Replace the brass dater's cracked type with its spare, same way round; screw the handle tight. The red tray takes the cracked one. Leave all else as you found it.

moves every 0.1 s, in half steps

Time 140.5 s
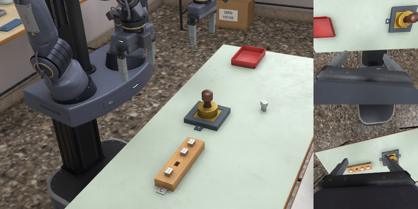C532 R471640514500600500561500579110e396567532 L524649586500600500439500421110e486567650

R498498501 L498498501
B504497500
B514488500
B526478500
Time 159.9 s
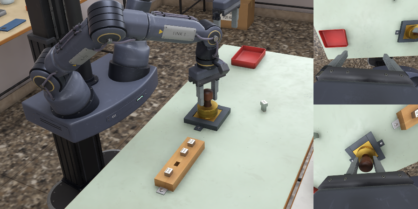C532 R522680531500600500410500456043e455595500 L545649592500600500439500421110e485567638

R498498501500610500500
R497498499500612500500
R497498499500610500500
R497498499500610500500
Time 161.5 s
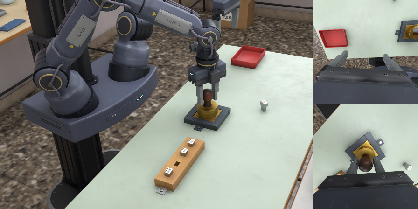C532 R522680531500600501592500539043e454582526 L545649592500600500439500421110e485567638

R497498499498610501500
R498498501500610500500e502498532
R498498501499610498500
R497498499499610498500
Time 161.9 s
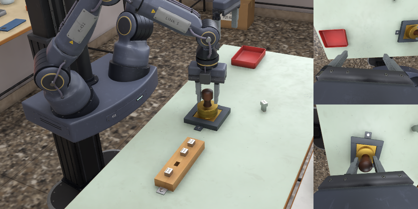C532 R522680531500600500592500461043e454581534 L545649592500600500439500421110e485567638

R497498499500608500500
R497500499500612500500
R497500499500612500500
R497498499500602500500
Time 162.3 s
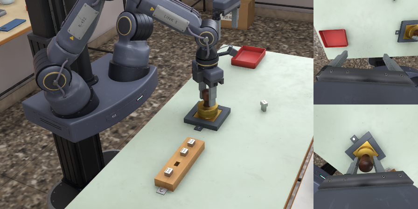C532 R522680531500600500536500407043e455582543 L545649592500600500439500421110e485567638

R497498499500566500500
hold
hold
R497500499500500500482
hold
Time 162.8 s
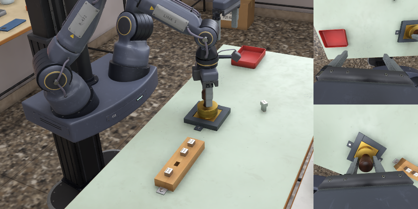C532 R522680531500600500507500400043e455582546 L545649592500600500439500421110e485567638

hold
hold
hold
hold
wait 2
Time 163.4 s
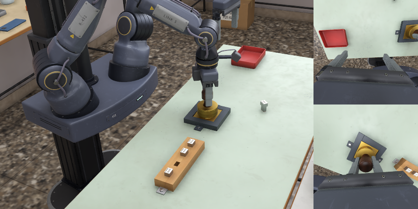C532 R522680531500600500507500400035e455582546 L545649592500600500439500421110e485567638

R498498501500454500500
R498498501500410500500
R497498499500390500500
R497498499500390500500
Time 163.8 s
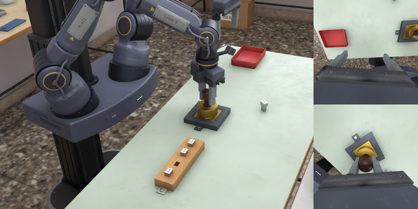C532 R522680531500600500563500422035e455581540 L545649592500600500439500421110e485567638

R497498499500390500500
R497498499500390500500
R497498499500390500500
R499498498502390499500
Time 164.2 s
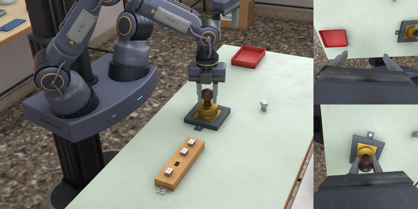C532 R522680531500600500600500491035e454581532 L545649592500600500439500421110e485567638

R500498500502388499500
R500498500500390500500
R498498501500388500500e501510454
R497498499500390500500
